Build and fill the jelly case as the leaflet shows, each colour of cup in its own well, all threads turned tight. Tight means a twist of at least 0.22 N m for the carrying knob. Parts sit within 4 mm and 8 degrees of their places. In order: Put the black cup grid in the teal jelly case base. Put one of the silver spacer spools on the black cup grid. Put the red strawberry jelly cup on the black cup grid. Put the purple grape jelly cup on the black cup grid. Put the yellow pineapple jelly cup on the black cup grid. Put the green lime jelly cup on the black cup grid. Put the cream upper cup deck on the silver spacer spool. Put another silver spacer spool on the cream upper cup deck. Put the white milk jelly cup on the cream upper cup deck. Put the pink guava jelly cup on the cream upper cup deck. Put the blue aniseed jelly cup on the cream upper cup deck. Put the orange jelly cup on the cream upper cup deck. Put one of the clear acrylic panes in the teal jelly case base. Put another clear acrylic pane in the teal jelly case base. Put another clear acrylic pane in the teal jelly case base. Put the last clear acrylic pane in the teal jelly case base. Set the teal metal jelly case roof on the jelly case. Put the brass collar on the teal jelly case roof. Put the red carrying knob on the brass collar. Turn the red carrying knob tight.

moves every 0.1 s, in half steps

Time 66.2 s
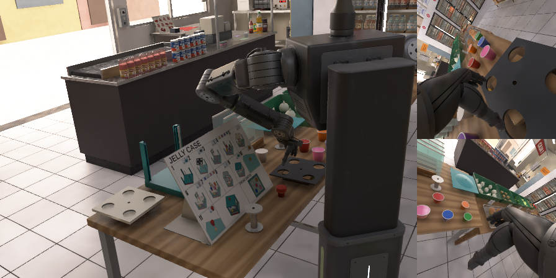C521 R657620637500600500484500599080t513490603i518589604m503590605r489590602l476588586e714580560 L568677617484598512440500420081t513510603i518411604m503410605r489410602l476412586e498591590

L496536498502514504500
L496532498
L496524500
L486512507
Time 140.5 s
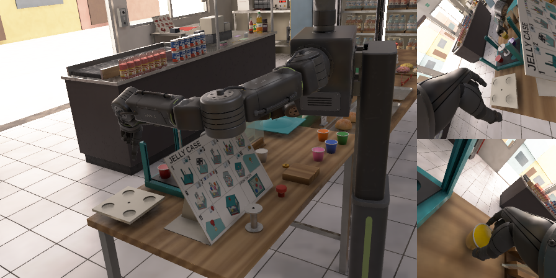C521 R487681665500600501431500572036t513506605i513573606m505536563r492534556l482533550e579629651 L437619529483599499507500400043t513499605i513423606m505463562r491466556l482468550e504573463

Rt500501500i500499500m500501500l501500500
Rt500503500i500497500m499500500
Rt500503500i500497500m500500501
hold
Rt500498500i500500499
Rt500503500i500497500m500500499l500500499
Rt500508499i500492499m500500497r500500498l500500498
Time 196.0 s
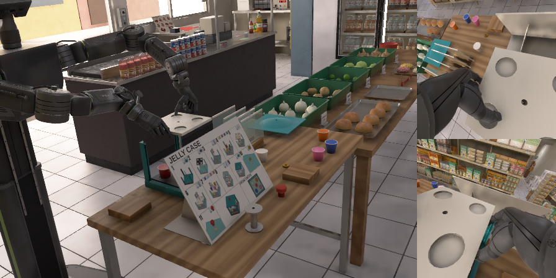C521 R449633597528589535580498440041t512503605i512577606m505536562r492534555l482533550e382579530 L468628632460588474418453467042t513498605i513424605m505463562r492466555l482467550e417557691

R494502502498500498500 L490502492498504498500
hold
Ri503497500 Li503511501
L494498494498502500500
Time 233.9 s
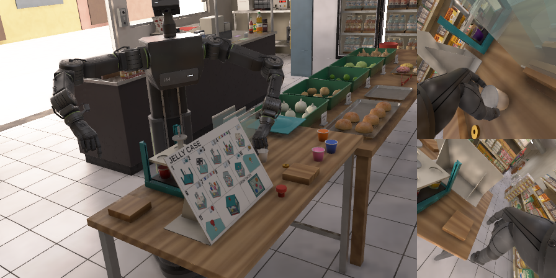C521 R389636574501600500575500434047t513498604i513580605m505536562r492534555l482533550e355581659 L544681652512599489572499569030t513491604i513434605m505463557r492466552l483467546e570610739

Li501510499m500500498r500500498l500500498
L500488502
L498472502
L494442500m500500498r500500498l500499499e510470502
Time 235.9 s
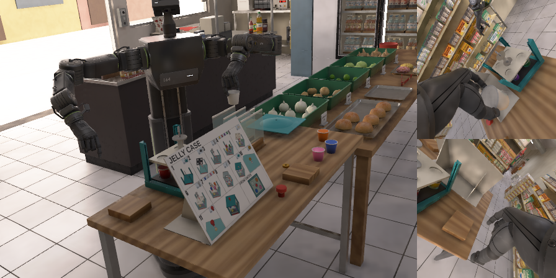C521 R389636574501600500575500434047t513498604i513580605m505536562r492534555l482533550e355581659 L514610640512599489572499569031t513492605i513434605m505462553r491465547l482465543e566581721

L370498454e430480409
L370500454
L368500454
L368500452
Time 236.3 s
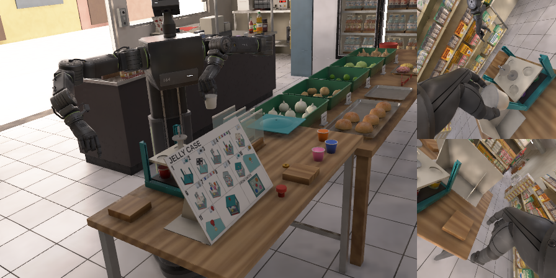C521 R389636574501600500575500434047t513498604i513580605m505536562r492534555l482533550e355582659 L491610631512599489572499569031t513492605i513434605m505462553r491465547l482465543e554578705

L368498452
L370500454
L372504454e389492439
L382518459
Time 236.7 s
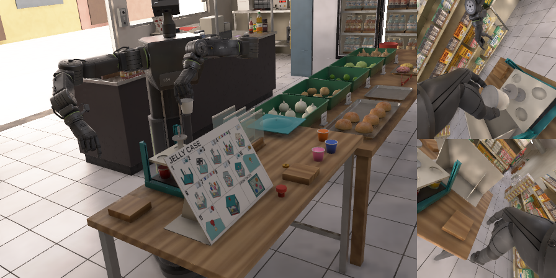C521 R389636574501600500575500434047t513498604i513580605m505536562r492534555l482533550e355581659 L468610622512599489572499569031t513492605i513434605m505462553r491465547l482465543e535576692

L398542463
L419574472
L439602479
L453620484
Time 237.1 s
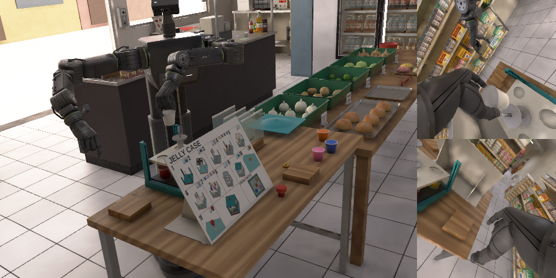C521 R389636574501600500575500434047t513498604i513580605m505536562r492534555l482533550e355581659 L452621616512599489572499569031t513492605i513434605m505462553r491465547l482465543e521581686

L459630486e450568492
L462624488e448564494
L468610491e452558498
L478580493e458548498
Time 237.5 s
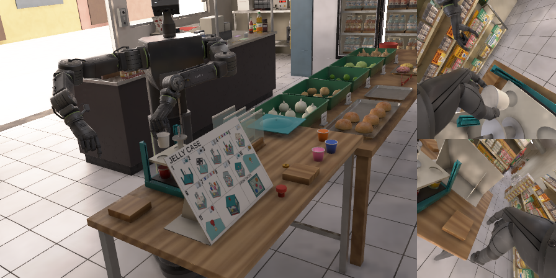C521 R389636574501600500575500434047t513498604i513580605m505536562r492534555l482533550e355581659 L445642614512599489572499569031t513492605i513434605m505462553r491465547l482465543e512592685

L490546498e476528501
hold
L502504504
hold
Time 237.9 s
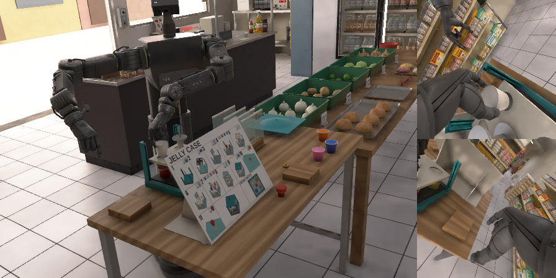C521 R389636574501600500575500434047t513498604i513580605m505536562r492534555l482533550e355581659 L443648613512599488572499569031t513492605i513434605m505462553r491465547l482465543e509595685

hold
hold
hold
hold
L504496504t501490499i500509499r500499499
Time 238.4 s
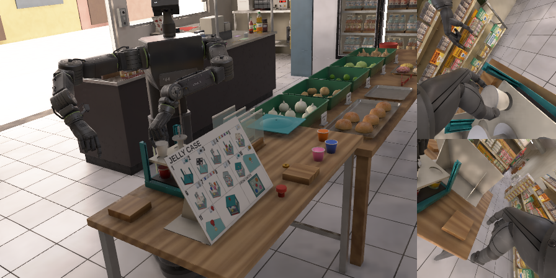C521 R389636574501600500575500434047t513498604i513580605m505536562r492534555l482533550e355581659 L443648613512599488572500569031t513492605i513434605m505462553r491465547l482465543e509595685

hold
hold
hold
L502504502
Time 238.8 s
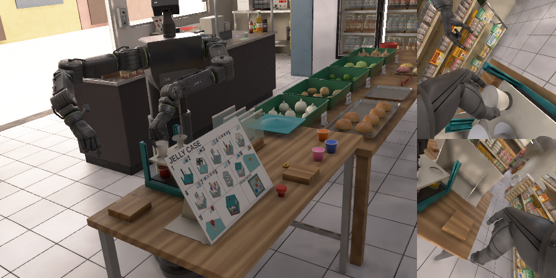C521 R389636574501600500575500434047t513498604i513580605m505536562r492534555l482533550e355581659 L443648613512599488572500569030t513491605i512434605m505462553r491464547l482465543e510595685

L500510502e490518502
L500514502e490524504
L500516504e492524504
L502514504e492520502
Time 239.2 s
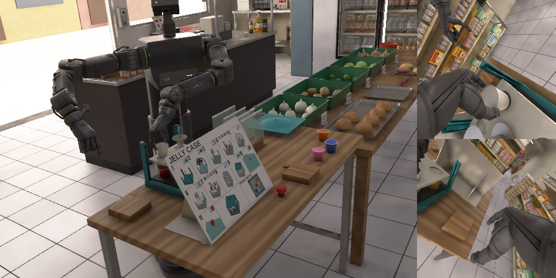C521 R389636574501600500575500434047t513498604i513580605m505536562r492534555l482533550e355581659 L443651613512599488572499569030t513491605i512434605m505462553r491464547l482465543e509598686

L502512504
hold
hold
hold
Lt500493499i501507499
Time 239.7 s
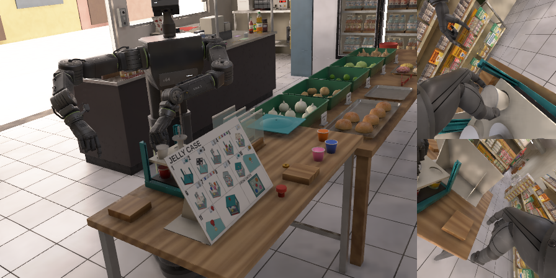C521 R389636574501600500575500434047t513498604i513580605m505536562r492534555l482533550e355581659 L443652613512599488572500569030t513491605i512434605m505462553r491464547l482465543e509600686

Lt500498500i500502500
L500496504t500501500i500499500
L502492504t500501500i500499500
L502478504t500501500i500498500
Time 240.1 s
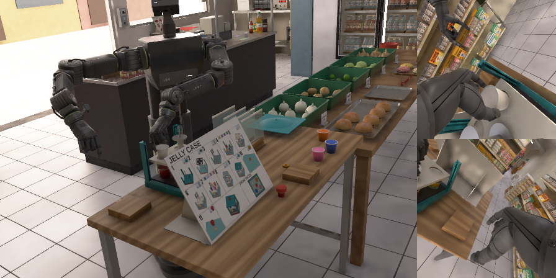C521 R389636574501600500575500434047t513498604i513580605m505536562r492534555l482533550e355581659 L443652613512599488572500569033t513493605i512432606m505462553r491464547l482465543e509599686

L506462504500498500500i500499500
L518436507500496500500t500504500i500497500
L532414509500492500500t500508500i500490500m500501504r500501503l500501501
L549396514500488500500t500506500m500502506l500502505
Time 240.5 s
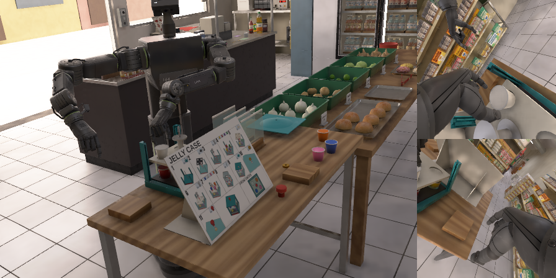C521 R389636574501600500575500434047t513498604i513580605m505536562r492534555l482533550e355581659 L446643613512599488571500571039t513497605i512427606m505463554r491464547l482465543e513595685

L561386517500484500500m500501507r500502506l500501503e558434507
L569380517500482500500m500500505r500501503
L573382517500480500500m500499503l500500501
L583398520500480500500m500499502r500500502
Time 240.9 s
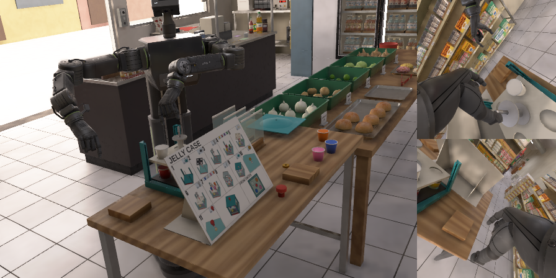C521 R389636574501600500575500434047t513498604i513580605m505536562r492534555l482533550e355582659 L457623616513599489563500578045t513500605i512421606m505464561r492466552l482466547e523584687

L597420522500480500500r500501502l500500501
L615450525502482500500m500500501r500500502l501500501
L629474528502482500500r500500502l501500501
L637490530502480498500l500500501e588496550
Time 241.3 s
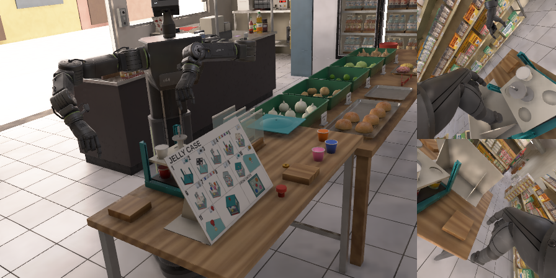C521 R389636574501600500575499434047t513498604i513580605m505536562r492534555l482533550e355582659 L475612619514599491554500584045t513500605i512421606m505463562r492466554l482467548e537579693

L641498530500480498500l500500501e590500558
L641498530500480498500l500500501e583498562
L641500532500480500500e577506563
L641500532502480500500e571504567
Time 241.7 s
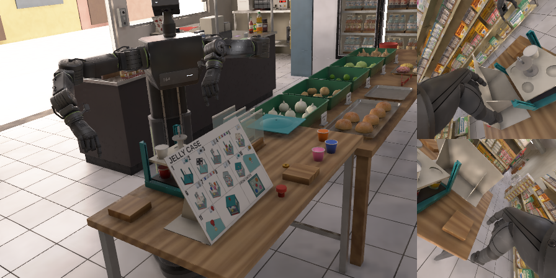C521 R389636574501600500575500434047t513498604i513580605m505536562r492534555l482533550e355581659 L499612624515599492544500590045t513500605i512421606m505463562r492466555l482467549e552579704

L641498530502482500500l500500501
L639498530500482500500
L639498530500482498500
L639500532500480498500
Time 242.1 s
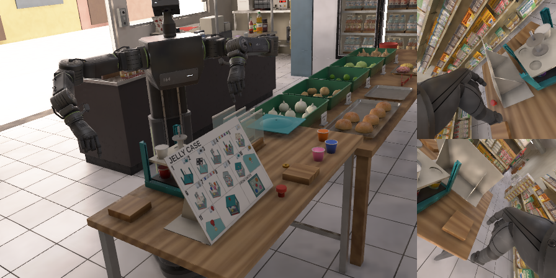C521 R389636574501600500575500434047t513498604i513580605m505536562r492534555l482533550e355581659 L523612628516599494534500594045t513500605i512421606m505463562r492466555l482467550e564581716

L639500532500480498500
L639500530500480500500e534504558
L639498530500480500500e530500557
L639498530500480500500e524496551
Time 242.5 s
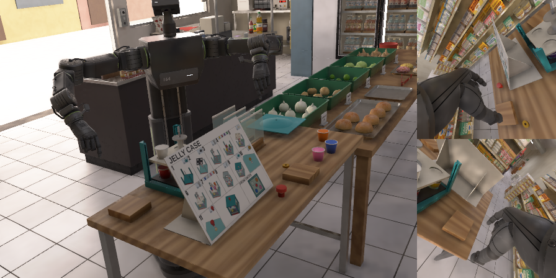C521 R389636574501600500575500434047t513498604i513580605m505536562r492534555l482533550e355581659 L547612633516599496522500598045t513500605i512421606m505463562r492466555l482467550e570582727

L639500532500482498500
L639498530500482498500
L637502530500482498500
L625518528500480500500
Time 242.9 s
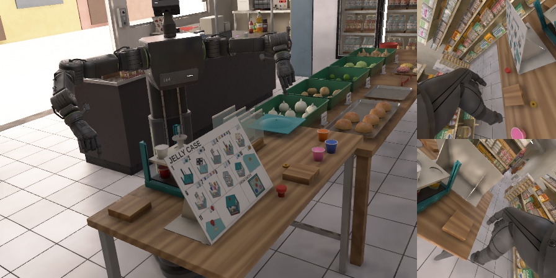C521 R389636574501600500575500434047t513498604i513580605m505536562r492534555l482533550e355582659 L571612638517599498511500599045t513500605i512421606m505463562r492466555l482467550e573582735

L611540525500480500500
L587572520500480500500
L569598517500480498500
L553620514500480498500e500540508
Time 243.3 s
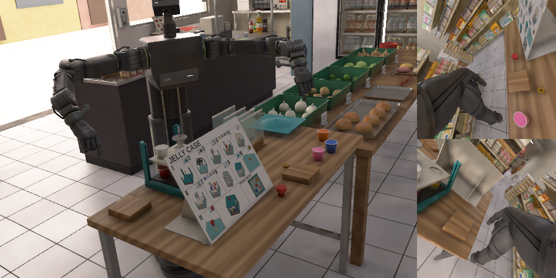C521 R389636574501600500575500434047t513498604i513580605m505536562r492534555l482533550e355582659 L588623641517599500499500600045t513500605i512421606m505463562r492466555l482467550e575586739

L548628512500482498500e498538500
L546632512498482498500
L544632512498482498500
L544632512500480500500
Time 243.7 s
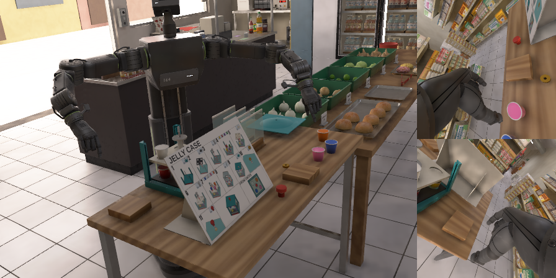C521 R389636574501600500575500434047t513498604i513580605m505536562r492534555l482533550e355582659 L596645643517598502488500599045t513500605i512421606m505463562r492466555l482467550e574594739

L542628512500482500500
L538616510500482500500
L530596509498486498500
L520560507
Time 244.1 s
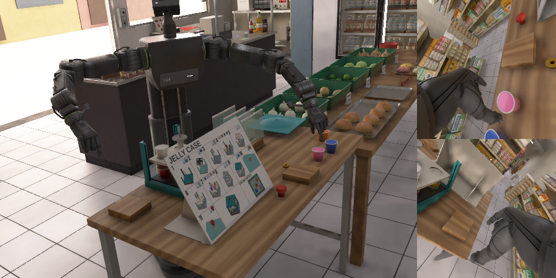C521 R389636574501600500575500434047t513498604i513580605m505536562r492534555l482533550e355582659 L603666645517599504478499598045t513500605i512421606m505463562r492466555l482467550e571602735

L508528504
hold
hold
hold
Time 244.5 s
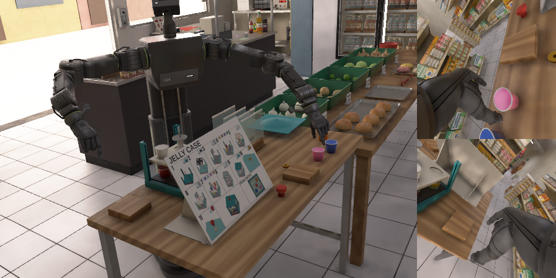C521 R389636574501600500575500434047t513498604i513580605m505536562r492534555l482533550e355582659 L604670645517598504477500597045t513500605i512421606m505463562r492466555l482467550e570604734

hold
hold
L498500502
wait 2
L496514500
L494530500502498500500t499498500i500502500
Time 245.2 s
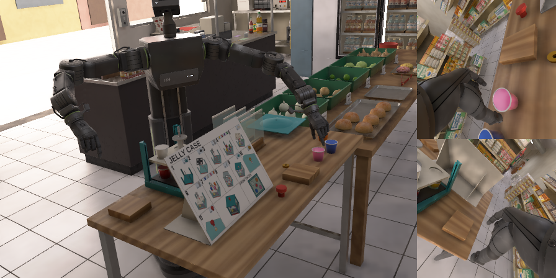C521 R389636574501600500575500434047t513498604i513580605m505536562r492534555l482533550e355582659 L604671645517598504477500597045t513500605i512421606m505463562r492466555l482467550e570605734

L494546500t499497500
L496550502t500492501i501506501m500500498r500500498l501500498
L496544502t500496500i500503500m500500501r500499500l501500500
L498532504t500497500i500503500m500500501r500500501
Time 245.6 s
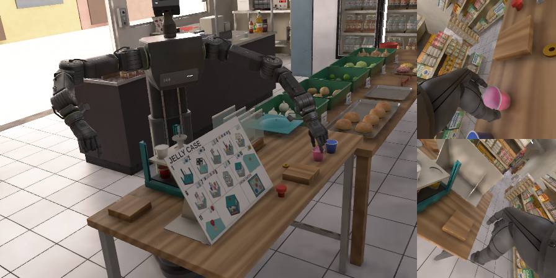C521 R389636574501600500575500434047t513498604i513580605m505536562r492534555l482533550e355582659 L603679644517598505476499597037t513494605i513426606m505463562r492466555l482467549e568609731

L498518504i500501499m500500501r500500501
Lt500498500i500502500
Lt500499500i500501500
L500498502t500494500i500506500m500500498r500500498l500500499
Lt500497500i500504500m500500499r499500500l500501500
Lt500497500i500504500m500500501r500500501
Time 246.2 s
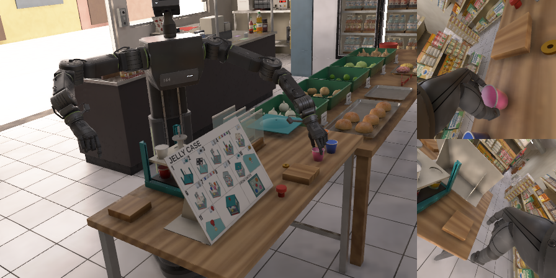C521 R389636574501600500575500434047t513498604i513580605m505536562r492534555l482533550e355582659 L603681644517598505476499597032t512491605i513430606m505463561r491466555l482467550e567610730

Lt500499500m500500501r500500501
Lt500494499i500507499m500500499r500499498l500500499
Lt501492499i501508499m500500497r500500497l501500498
Lt501490499i501509499
Lt501489499i501509499m500500497r500500498l501500498
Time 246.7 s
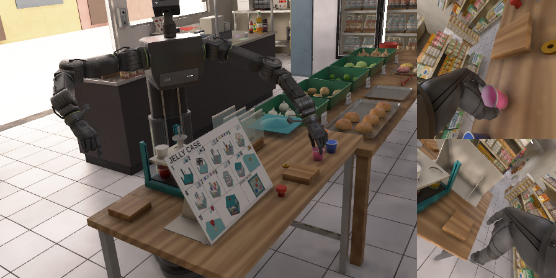C521 R389636574501600500575500434047t513498604i513580605m505536562r492534555l482533550e355582659 L603681644517598505476499597030t513490604i513432605m505463560r492466553l483468548e567610730

Lt500490499i500510499m500500497r500500498l501500498
Lr500500498
Lm500500497r500500498l500500498
hold
Lm500500498r500500498l500500498
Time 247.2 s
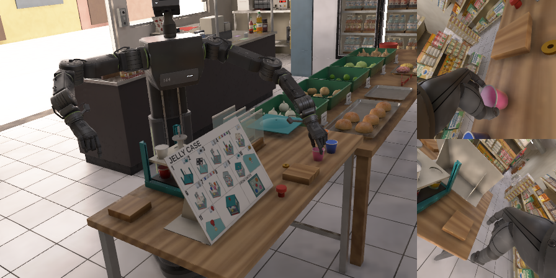C521 R389636574501600500575500434047t513498604i513580605m505536562r492534555l482533550e355582659 L603681644517598505476499597029t513490604i512432605m505463555r492466550l482467545e567610730

L496490502m500500498r500500498l500499498e500490496
L492474502500502502500
L482450499500504502500
L464426496500506502500m500499499r500499499l500499499
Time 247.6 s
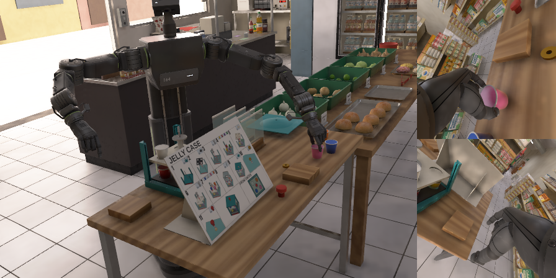C521 R389636574501600500575500434047t513498604i513580605m505536562r492534555l482533550e355581659 L601676644516599505477499597029t513490604i512432605m505463554r492466549l482466544e568607731

L448404492500508500500
L436392491500510500500
L430386489500512500500
L428384489500514500500r500499499l500499500e514452511
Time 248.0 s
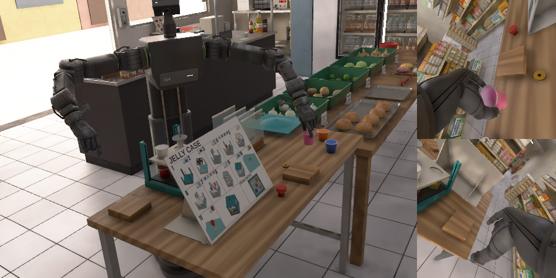C521 R389636574501600500575500434047t513498604i513580605m505536562r492534555l482533550e355581659 L591658642517598504483499599030t513490604i512432605m505462553r492466548l482466543e572600736

L427384487500514500500e510450504
L427384487500514502500
L427384487500512502500
L426384489500512502500
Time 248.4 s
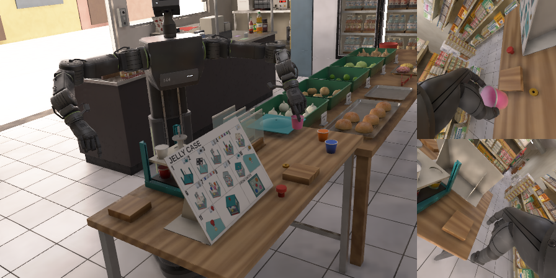C521 R389636574501600500575500434047t513498604i513580605m505536562r492534555l482533550e355582659 L578639639517598502491500600030t513490604i512432605m505462553r492465547l482465543e574592737

L424388489500514500500
L421394486500514500500
L411412484500514500500
L399438482502512502500
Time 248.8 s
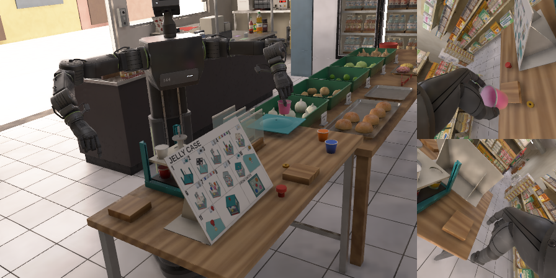C521 R389636574501600500575500434047t513498604i513580605m505536562r492534555l482533550e355582659 L564622636518598501498500600030t513490604i512432605m505462553r492465547l482465543e573586734

L385464479502512502500e480484453
L375484476500514500500e474486445
L371494476500514500500
L369498476500514500500
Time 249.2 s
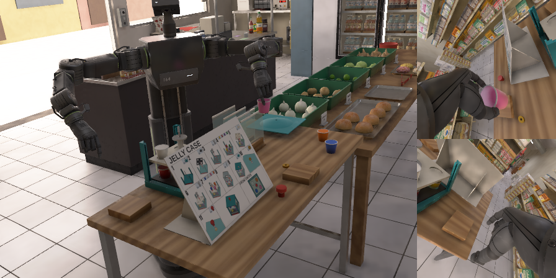C521 R389636574501600500575500434047t513498604i513580605m505536562r492534555l482533550e355581659 L543619632518598500506499600030t513490604i512432605m505462553r492465547l482465543e569583725

L369498476500512502500
L367498476500512502500
L369498476500512502500e447490430
L369498476498514500500t499490499i502510499r499499500e441474429
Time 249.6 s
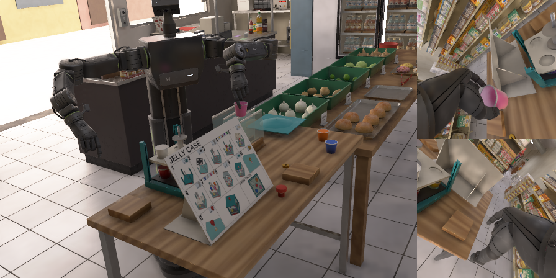C521 R389636574501600500575500434047t513498604i513580605m505536562r492534555l482533550e355581659 L520619627517599499513499599030t513490604i512432605m505462553r492465547l482465543e561583713

L369500476498514500500e437468433
L369498478500514500500
L371500478500512502500
L371500476500512502500
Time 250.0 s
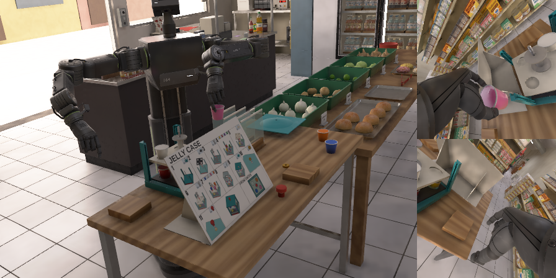C521 R389636574501600500575500434047t513498604i513580605m505536562r492534555l482533550e355582659 L497619622517598498521499598030t511490604i514432605m505462553r491464547l482465543e550579702

L381508479498512502500
L399524484498510500500
L428548491498508500500t502491499i500510499
L460572496e469534479
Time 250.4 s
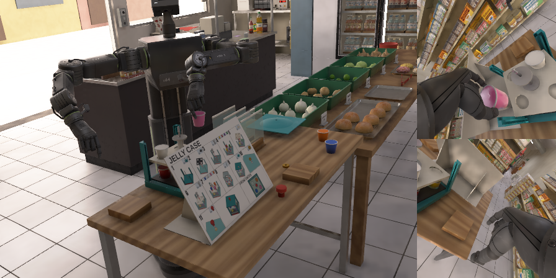C521 R389636574501600500575500434047t513498604i513580605m505536562r492534555l482533550e355581659 L480624619517598496527499596030t512490604i513432605m505462553r491464547l482465543e538581693

L484592499
L496600502
L500600504
L500588504
